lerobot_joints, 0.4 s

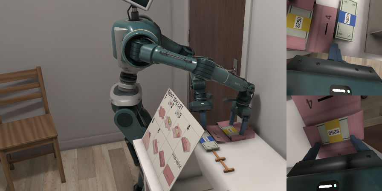R joints 79 33 -114 65 97 -70 20, 502 -269 25, -18 -6 -98, -20 98 -3, 98. L joints 60 -7 -102 75 -119 39 11, 345 -237 31, 4 -59 -81, -98 -18 8, 0. Torso joints 443. Base. Camera 66 -1637 828, -1 92 -40, 100 -1 -6
{"right_j1.pos": 79.3, "right_j2.pos": 32.6, "right_j3.pos": -114.0, "right_j4.pos": 64.9, "right_j5.pos": 97.5, "right_j6.pos": -70.3, "right_j7.pos": 20.4, "right_grip.pos": 90, "left_j1.pos": 60.2, "left_j2.pos": -7.0, "left_j3.pos": -102.3, "left_j4.pos": 74.6, "left_j5.pos": -119.2, "left_j6.pos": 39.4, "left_j7.pos": 11.4, "left_grip.pos": 0, "t1.pos": 442.7, "forward.pos": 0.0, "left.pos": 0.0, "turn_left.pos": 0.0}

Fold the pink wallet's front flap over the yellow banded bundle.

{"right_j1.pos": 77.8, "right_j2.pos": 32.0, "right_j3.pos": -114.0, "right_j4.pos": 63.0, "right_j5.pos": 97.8, "right_j6.pos": -69.4, "right_j7.pos": 18.3, "right_grip.pos": 89, "left_j1.pos": 63.6, "left_j2.pos": -6.1, "left_j3.pos": -99.9, "left_j4.pos": 74.6, "left_j5.pos": -114.5, "left_j6.pos": 41.3, "left_j7.pos": 7.9, "left_grip.pos": 0, "t1.pos": 441.8, "forward.pos": 0.0, "left.pos": 0.0, "turn_left.pos": 0.0}
